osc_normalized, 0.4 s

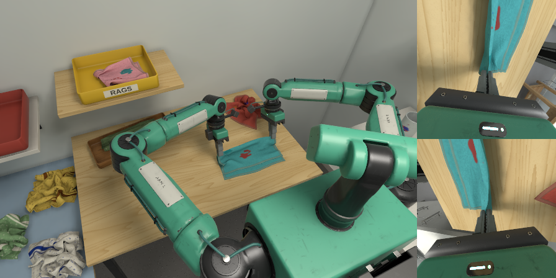R 538 -209 56, -33 0 -94, 94 0 -33, 2. L 537 40 56, -34 -1 -94, -94 0 34, 2. Base. Camera -93 360 921, 62 -26 -74, -39 -92 1

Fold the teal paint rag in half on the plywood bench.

[0.124, -0.004, -0.135, -0.001, 0.199, -0.010, 1.00, 0.121, -0.004, -0.135, 0.005, 0.189, 0.001, 1.00, 0.000, 0.000, 0.000]
